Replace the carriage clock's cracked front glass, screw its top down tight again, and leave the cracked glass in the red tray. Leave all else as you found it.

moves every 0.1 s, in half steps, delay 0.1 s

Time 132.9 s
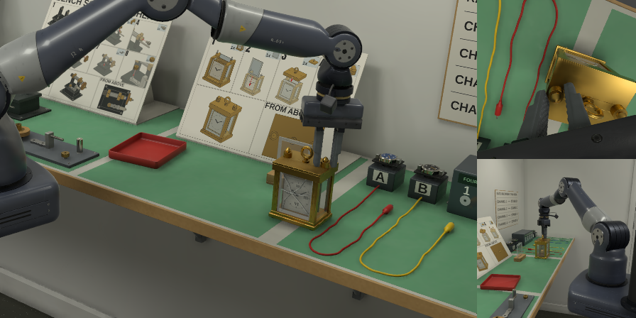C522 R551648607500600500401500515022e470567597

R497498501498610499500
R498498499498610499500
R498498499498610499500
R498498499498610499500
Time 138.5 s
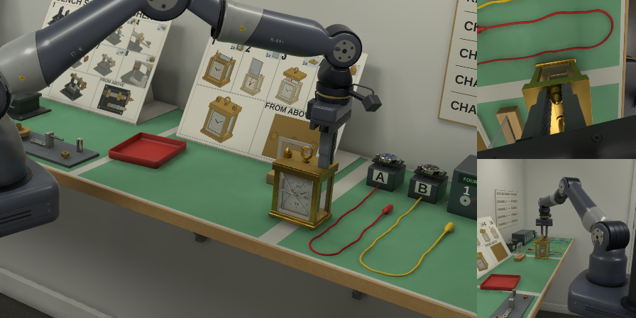C522 R552648606500600500468500405016e470567597

R496498500502478501500
R496498500500496500500
hold
hold
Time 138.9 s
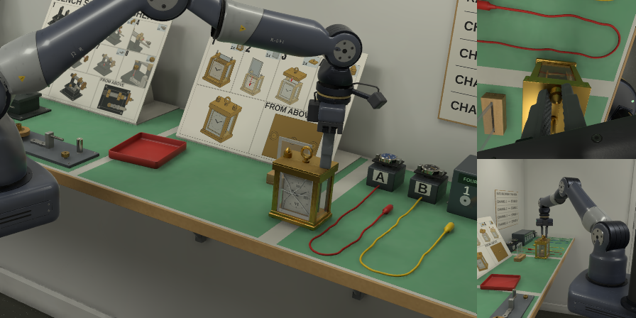C522 R552648606500600500486500401016e470567597

R496498498500500500510
R496498498500500500506
hold
R498498499
R497498501500508500500
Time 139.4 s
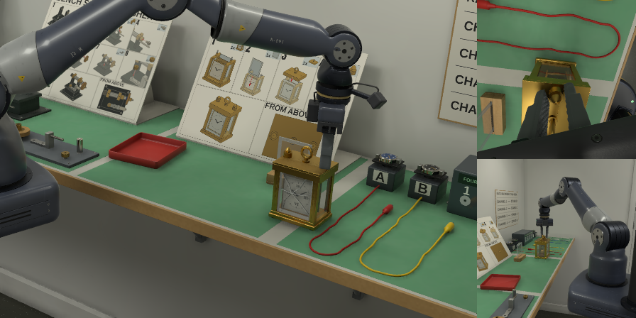C522 R551648606500600500487500401022e470567597

R497500501500546500500
R497498501500588500500
R498498499498606499500
R498498499498610499500
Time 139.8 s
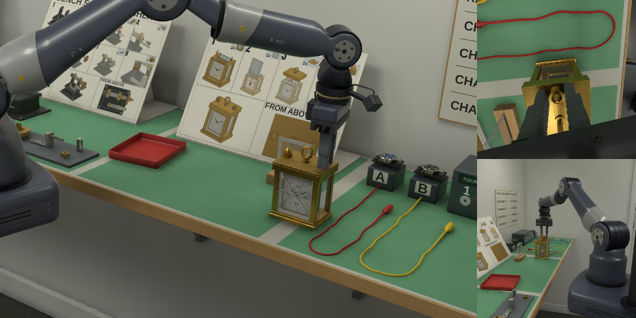C522 R551648607500600500454500411022e470567597

R497498501498610499500
R496498500498608499500
R497498501498610499500
R498498499498612499500
